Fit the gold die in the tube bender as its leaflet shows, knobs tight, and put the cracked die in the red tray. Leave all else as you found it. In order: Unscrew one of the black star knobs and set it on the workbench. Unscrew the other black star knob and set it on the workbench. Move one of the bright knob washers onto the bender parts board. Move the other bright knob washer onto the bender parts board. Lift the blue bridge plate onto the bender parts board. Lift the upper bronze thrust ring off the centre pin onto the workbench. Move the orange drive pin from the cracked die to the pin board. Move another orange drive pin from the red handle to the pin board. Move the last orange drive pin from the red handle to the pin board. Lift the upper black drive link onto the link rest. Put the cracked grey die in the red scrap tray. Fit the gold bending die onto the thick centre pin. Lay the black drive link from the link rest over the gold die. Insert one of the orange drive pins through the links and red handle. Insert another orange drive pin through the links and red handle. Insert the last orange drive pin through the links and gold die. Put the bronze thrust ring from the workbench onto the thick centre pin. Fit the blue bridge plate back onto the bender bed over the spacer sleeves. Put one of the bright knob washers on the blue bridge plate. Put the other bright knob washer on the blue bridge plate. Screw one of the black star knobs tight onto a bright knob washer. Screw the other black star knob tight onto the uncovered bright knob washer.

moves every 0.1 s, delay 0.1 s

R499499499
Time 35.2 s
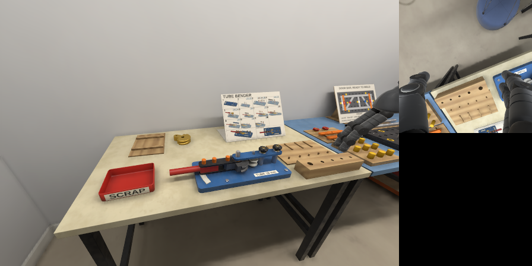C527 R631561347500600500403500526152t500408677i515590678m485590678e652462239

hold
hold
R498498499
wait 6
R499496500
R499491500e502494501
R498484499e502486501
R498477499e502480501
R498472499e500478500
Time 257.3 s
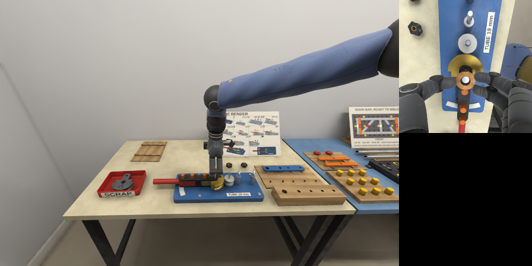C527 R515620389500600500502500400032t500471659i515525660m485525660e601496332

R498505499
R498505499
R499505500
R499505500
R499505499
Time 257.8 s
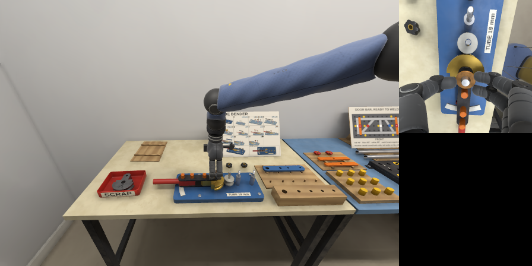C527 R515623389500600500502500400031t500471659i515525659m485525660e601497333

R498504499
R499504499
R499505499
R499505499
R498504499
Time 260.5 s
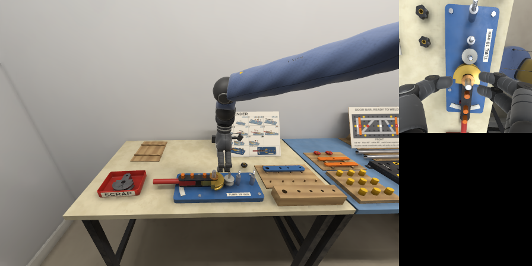C527 R527613393500600500502500400049t500463659i515535661m485535661e609492327

R566502519e529505487
R566505519500500499500e527508489
R566507519e524509491
R566508520500500499500e521510493
R565510519e519512495
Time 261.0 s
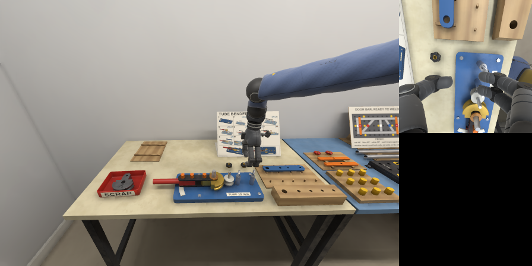C527 R562616404499600499502499400049t500463659i515535661m485535661e624494320

R564512519500500499500e517514497
R564514519e516518499
R564517519e520529502
R562521518500501499500e518533505
R555526516e512530508
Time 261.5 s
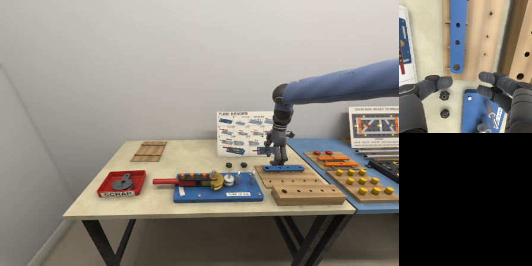C527 R596623414499600498503498400049t500463659i515535661m485535661e635502317

R545529514e509531509
R528526509e510533508
R513521504e507527507
R503511501
hold
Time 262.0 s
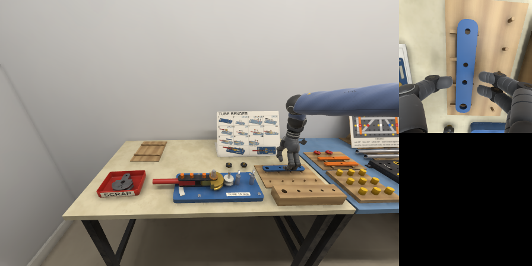C527 R617637420499600497502497400049t500463659i515535661m485535661e640517319

hold
hold
hold
R498504499
R498509498
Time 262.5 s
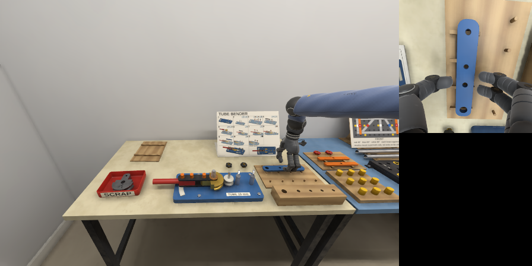C527 R617638421499600498502498400049t500463659i515535661m485535661e641517320

R498510498
R499508499
R499508499
R499508499
R499505499
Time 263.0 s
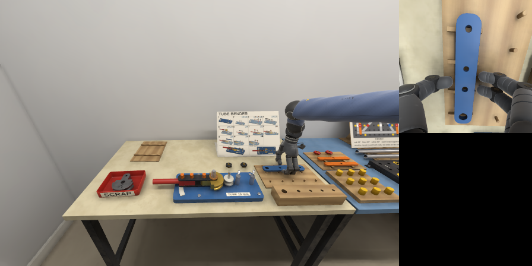C527 R617643421500600498502498400049t500463659i515535661m485535661e641520320

hold
hold
hold
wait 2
Rt500508499i500492499m500492499
Rt500512499i500489499m500488499
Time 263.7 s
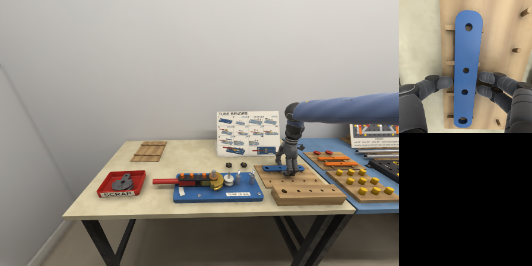C527 R617645420499600498502498400049t500464659i515535661m485535661e642521321

hold
Rt500502499i500499499m500499499
Rt500506496i500495497m500496497
Rt500511494i500491495m500492495
Rt500513494i500490496m500490496
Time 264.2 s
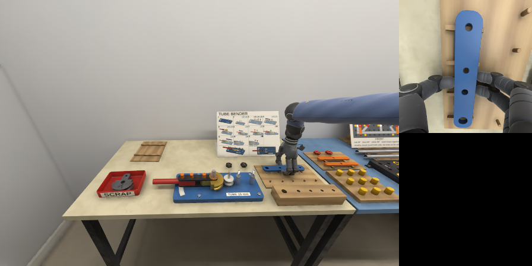C527 R617645420499600498502498400037t500469659i515529660m485529660e641521321

R499496499i500490496m500490496
R499489499
R497478498
R487463495
R474454490
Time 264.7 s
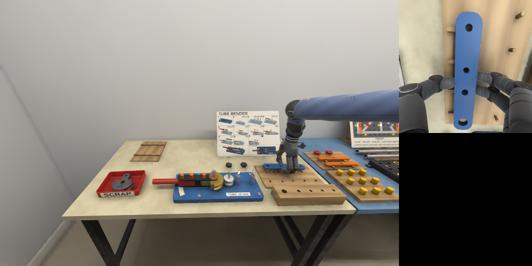C527 R616640420499600498502498400036t500470659i515529660m485529660e641520319

R458451484
R446458479e489477498
R438468477e487481501
R436475476e486485504
R434480475e485489506
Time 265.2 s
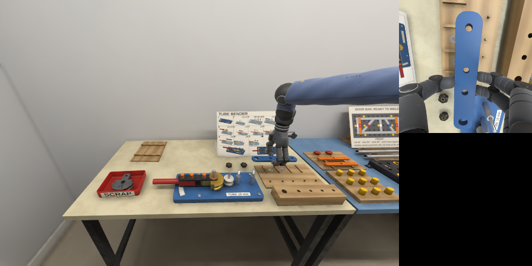C527 R592621410500600499502499400036t500470659i515529660m485529660e639507316

R434483474e484491508
R433487473e481492510
R433489474e473482510
R433493475e469482511
R436496476e472490513
